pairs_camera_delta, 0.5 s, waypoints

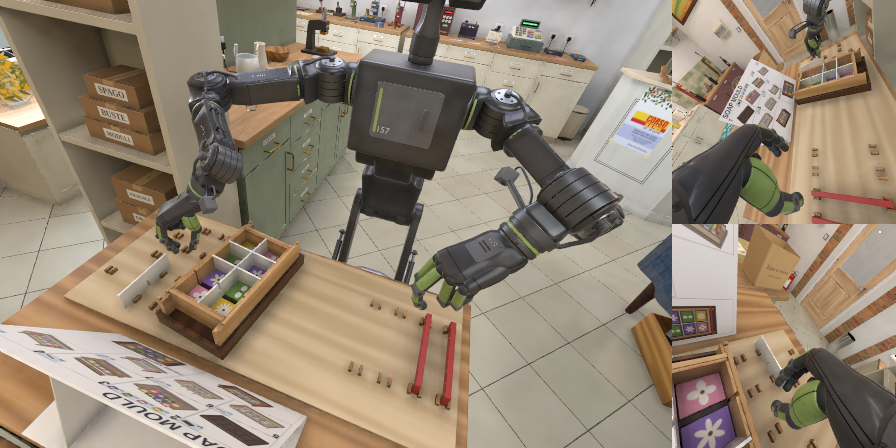R -341 48 720, -9 78 62, -98 5 -20, 18, tips 14 30 125, 24 63 126, 6 64 125, -10 40 66, -21 39 59. L 171 115 512, -10 76 64, 98 -3 19, 60, tips 15 -9 125, 24 -84 125, 6 -84 126, -10 -40 66, -21 -39 59. Base. Camera 647, 10 -76 -64

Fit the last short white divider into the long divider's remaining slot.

R: position x=-86 y=+32 z=+0 rotation rx=-1.7 ry=+23.4 rz=+20.2 grip=-1 thumb thumb_x=+0 thumb_y=+0 thumb_z=+0 index index_x=+0 index_y=+0 index_z=+0 middle middle_x=+0 middle_y=+0 middle_z=+1 ring ring_x=+0 ring_y=-1 ring_z=-1 little little_x=+0 little_y=+0 little_z=+0 | L: position x=+0 y=+0 z=+0 grip=+1 thumb thumb_x=+0 thumb_y=+0 thumb_z=+0 index index_x=+0 index_y=+0 index_z=+0 middle middle_x=+0 middle_y=+0 middle_z=+0 ring ring_x=+0 ring_y=+0 ring_z=+0 little little_x=+0 little_y=+0 little_z=+0 | base forward=+0 left=+0 turn_left=+0.0
